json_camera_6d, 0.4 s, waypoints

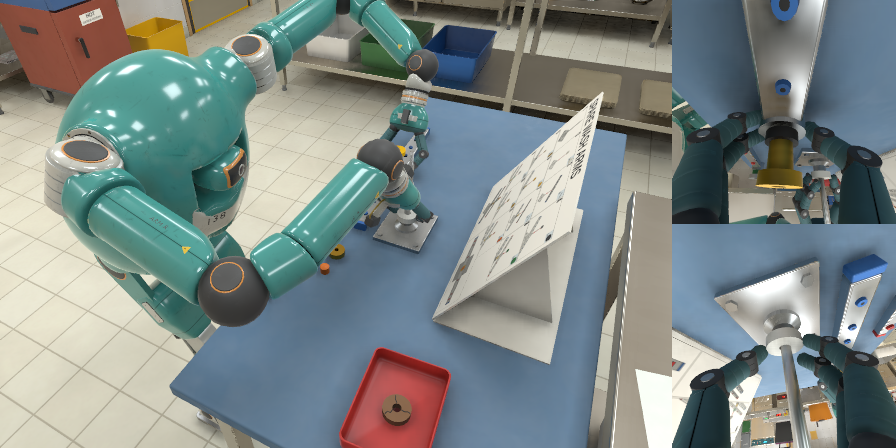R 146 -28 952, 33 30 90, -76 -49 44, 35, tips 0 -27 146, 12 28 147, -12 22 146. L 147 -135 1123, -21 95 21, 89 28 -37, 40, tips 0 29 145, 12 -29 146, -12 -28 146. Base. Camera 663, -4 -75 -66
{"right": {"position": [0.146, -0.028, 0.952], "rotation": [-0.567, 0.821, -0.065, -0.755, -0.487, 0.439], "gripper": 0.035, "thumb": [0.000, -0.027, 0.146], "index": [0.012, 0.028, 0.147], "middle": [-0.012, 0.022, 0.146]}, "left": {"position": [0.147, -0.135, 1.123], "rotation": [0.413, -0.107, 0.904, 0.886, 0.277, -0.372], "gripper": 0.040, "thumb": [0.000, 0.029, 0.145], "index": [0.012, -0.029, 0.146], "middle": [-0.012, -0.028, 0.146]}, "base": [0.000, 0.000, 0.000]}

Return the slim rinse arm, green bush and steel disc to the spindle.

{"right": {"position": [0.133, -0.020, 0.940], "rotation": [-0.573, 0.818, -0.050, -0.747, -0.496, 0.444], "gripper": 0.058, "thumb": [0.000, -0.038, 0.146], "index": [0.012, 0.037, 0.147], "middle": [-0.012, 0.036, 0.147]}, "left": {"position": [0.147, -0.136, 1.122], "rotation": [0.410, -0.104, 0.906, 0.887, 0.279, -0.369], "gripper": 0.025, "thumb": [0.000, 0.000, 0.134], "index": [0.012, -0.003, 0.137], "middle": [-0.012, -0.002, 0.136]}, "base": [0.000, 0.000, 0.000]}
